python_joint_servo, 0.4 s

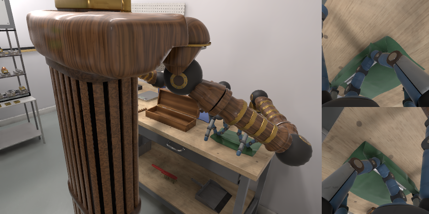R joints 61 60 -91 107 61 -98 -50, 629 -299 67, -1 0 -100, -8 100 0, 0, tips 0 0 176, 126 0 173, 0 17 176, -116 0 177. L joints 13 62 -85 92 62 -96 -9, 614 -100 68, 0 1 -100, -8 100 1, 0, tips 0 0 176, 117 0 176, 0 -18 176, -119 0 175. Torso joints 465. Base. Camera -436 -684 724, 64 66 -40, 73 -69 3
right.servo_j([1.061, 1.052, -1.589, 1.865, 1.068, -1.703, -0.871])
right.gripper.move(0.000)
right.move_thumb(0.000, 0.000, 0.176)
right.move_index(0.126, 0.000, 0.173)
right.move_middle(0.000, 0.017, 0.176)
right.move_ring(-0.116, 0.000, 0.177)
left.servo_j([0.234, 1.078, -1.484, 1.609, 1.076, -1.669, -0.165])
left.gripper.move(0.000)
left.move_thumb(0.000, 0.000, 0.176)
left.move_index(0.117, 0.000, 0.176)
left.move_middle(0.000, -0.018, 0.176)
left.move_ring(-0.119, 0.000, 0.175)
torso.move(0.465)
base.move(0.000, 0.000, 0.000)

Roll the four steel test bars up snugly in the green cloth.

right.servo_j([0.998, 1.049, -1.590, 1.742, 1.049, -1.637, -0.915])
right.move_thumb(0.000, 0.024, 0.157)
right.move_index(0.129, 0.000, 0.171)
right.move_middle(0.000, -0.018, 0.149)
left.servo_j([0.214, 1.083, -1.498, 1.492, 1.070, -1.597, -0.241])
left.move_thumb(0.000, -0.024, 0.157)
left.move_index(0.116, 0.000, 0.177)
left.move_middle(0.000, 0.018, 0.150)
left.move_ring(-0.115, 0.000, 0.177)
